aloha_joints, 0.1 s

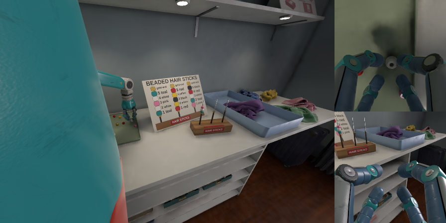R joints 4 29 -72 109 -86 -42 -124, 320 -29 147, 85 53 -1, 38 -61 -70, 30, tips 0 -22 123, 22 0 123, 0 21 123, -22 0 123. L joints -3 66 -9 57 -105 67 -2, 251 723 38, 0 1 -100, 89 46 0, 27, tips 0 20 123, 20 0 123, 0 -20 123, -20 0 123. Torso joints 564. Base. Head 58 28. Camera 124 78 407, 47 75 -47, 85 -53 0
[-0.052, 1.147, -0.149, 0.988, -1.839, 1.178, -0.042, 0.21, 0.000, 0.020, 0.123, 0.020, 0.000, 0.123, 0.000, -0.020, 0.123, -0.020, 0.000, 0.123, 0.073, 0.512, -1.257, 1.896, -1.509, -0.729, -2.157, 0.23, 0.000, -0.022, 0.123, 0.022, 0.000, 0.123, 0.000, 0.021, 0.123, -0.022, 0.000, 0.123, 0.564, 0.000, 0.000, 0.000, 1.013, 0.488]

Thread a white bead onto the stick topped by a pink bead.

[-0.019, 1.115, -0.171, 0.928, -1.854, 1.153, -0.070, 0.21, 0.000, 0.020, 0.123, 0.020, 0.000, 0.123, 0.000, -0.020, 0.123, -0.019, 0.000, 0.123, 0.073, 0.512, -1.257, 1.896, -1.509, -0.729, -2.156, 0.23, 0.000, -0.022, 0.123, 0.021, 0.000, 0.123, 0.000, 0.021, 0.123, -0.021, 0.000, 0.123, 0.564, 0.000, 0.000, 0.000, 1.013, 0.488]
